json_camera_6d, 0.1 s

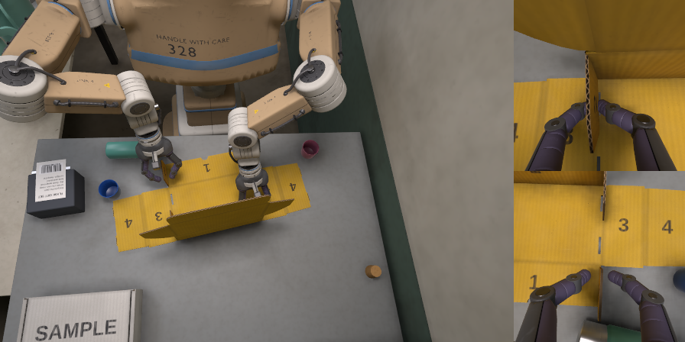R -267 16 929, 3 66 75, -96 22 -15, 22, tips 0 -20 146, 0 19 147. L -2 107 970, 11 73 68, -96 26 -13, 0, tips 0 3 143, 0 -9 146. Base. Camera 960, 10 -35 -93
{"right": {"position": [-0.267, 0.016, 0.929], "rotation": [0.266, 0.720, -0.640, -0.963, 0.220, -0.153], "gripper": 0.022, "thumb": [0.000, -0.020, 0.146], "index": [0.000, 0.019, 0.147]}, "left": {"position": [-0.002, 0.107, 0.970], "rotation": [0.269, 0.637, -0.722, -0.957, 0.260, -0.128], "gripper": 0.000, "thumb": [0.000, 0.003, 0.143], "index": [0.000, -0.009, 0.146]}, "base": [0.000, 0.000, 0.000]}

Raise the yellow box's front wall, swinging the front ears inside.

{"right": {"position": [-0.267, 0.016, 0.929], "rotation": [0.266, 0.720, -0.640, -0.963, 0.220, -0.153], "gripper": 0.014, "thumb": [0.000, -0.016, 0.146], "index": [0.000, 0.014, 0.147]}, "left": {"position": [-0.003, 0.107, 0.973], "rotation": [0.268, 0.643, -0.717, -0.958, 0.255, -0.130], "gripper": 0.000, "thumb": [0.000, -0.024, 0.125], "index": [0.000, 0.035, 0.111]}, "base": [0.000, 0.000, 0.000]}
